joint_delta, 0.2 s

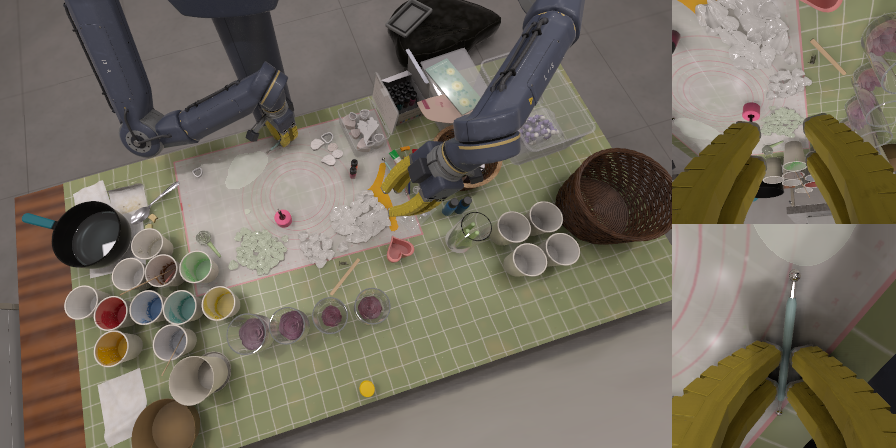R joints 34 7 -89 119 90 -139 26, 237 73 2, 0 0 -100, -76 -65 0, 6. L joints 70 66 -72 105 127 -85 -22, 550 340 258, 8 -47 -88, 99 16 0, 31. Camera 795 225 931, -29 -1 -96, 5 100 -3

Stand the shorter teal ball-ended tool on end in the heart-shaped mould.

R500500492501497506503501 L500500500500500500500499
